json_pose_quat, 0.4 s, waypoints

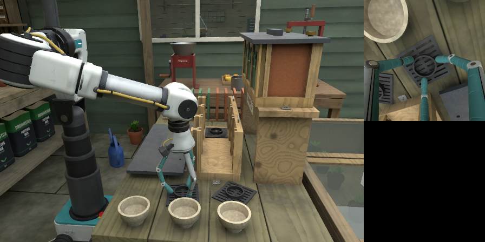R 536 -395 19, 3 0 -100, -57 82 -2, 57, tips 0 -34 199, 30 18 199, -30 18 199. Base. Camera 607 -1057 500, -10 93 -36, 100 9 -2
{"arm": {"position": [0.536, -0.395, 0.019], "rotation": [0.014, -0.300, 0.954, -0.005], "gripper": 0.057, "thumb": [0.000, -0.034, 0.199], "index": [0.030, 0.018, 0.199], "middle": [-0.030, 0.018, 0.199]}, "base": [0.000, 0.000, 0.000]}

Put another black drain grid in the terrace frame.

{"arm": {"position": [0.537, -0.395, 0.018], "gripper": 0.036, "thumb": [0.000, -0.016, 0.195], "index": [0.007, 0.005, 0.193], "middle": [-0.008, 0.005, 0.193]}}
